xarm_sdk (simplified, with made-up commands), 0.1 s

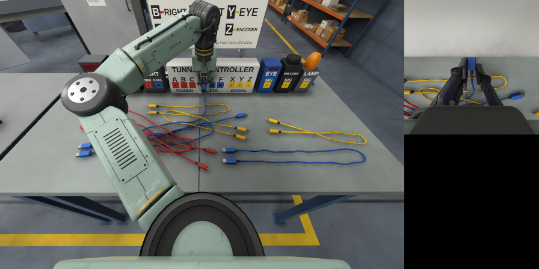R 778 -8 64, 12 -1 -99, 0 -100 1, 16. Base. Head 0 52. Camera 231 0 428, 62 0 -78, 0 -100 0
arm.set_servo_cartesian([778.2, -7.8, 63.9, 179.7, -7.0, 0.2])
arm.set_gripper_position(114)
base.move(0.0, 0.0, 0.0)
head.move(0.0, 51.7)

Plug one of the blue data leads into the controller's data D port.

arm.set_servo_cartesian([791.6, -7.5, 63.7, 179.8, -7.7, 0.1])
arm.set_gripper_position(1)
base.move(-0.1, -0.2, 0.0)
